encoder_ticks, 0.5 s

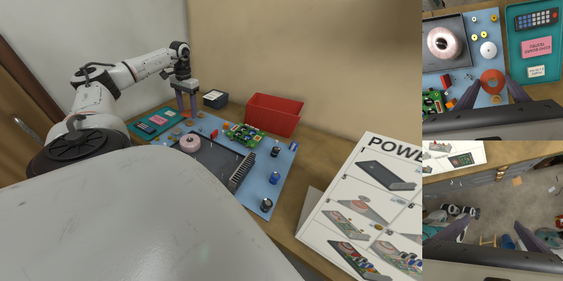R joints 30 117 -7 120 123 -99 23, 275 -416 216, 0 0 -100, 0 -100 0, 128. L joints 85 92 -76 78 -92 99 7, 343 642 78, 0 0 -100, -36 93 0, 72. Torso joints 364. Base. Head 58 42. Camera 115 71 439, 40 63 -67, 84 -54 0
2388,3380,1969,3410,3451,924,2314,128,3016,3093,1181,2936,1004,3171,2130,72,364,0,0,2048,2702,2526

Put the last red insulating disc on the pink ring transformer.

2388,3380,1969,3410,3451,924,2314,128,3011,3169,1199,3132,1048,3185,2364,72,364,0,0,2048,2701,2526
